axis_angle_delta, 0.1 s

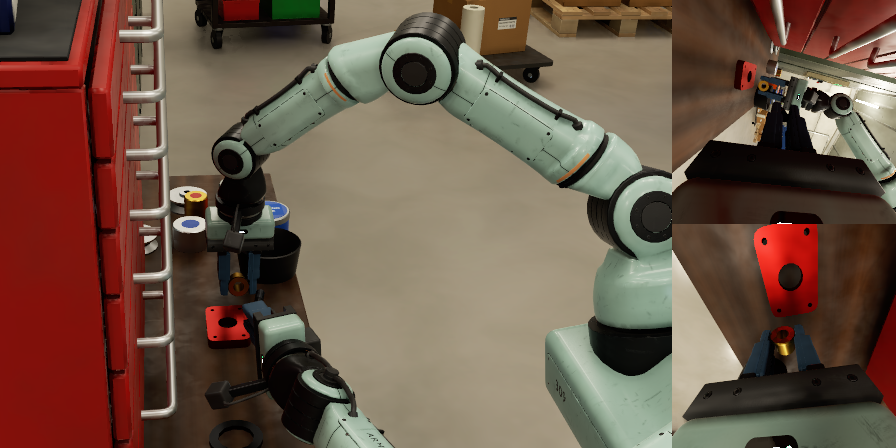R 410 -436 39, 2 -9 -100, 100 1 1, 31. L 404 -228 113, 21 -97 -10, 7 -9 99, 11. Camera 509 815 794, -17 -87 -46, -98 17 5

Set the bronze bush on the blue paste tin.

right position: -0.3 -0.3 3.6; rotation: 0.26 -0.86 -0.44 6.9; gripper: 0.0
left position: 0.0 -3.1 1.0; rotation: 0.53 -0.85 0.00 5.1; gripper: 0.0
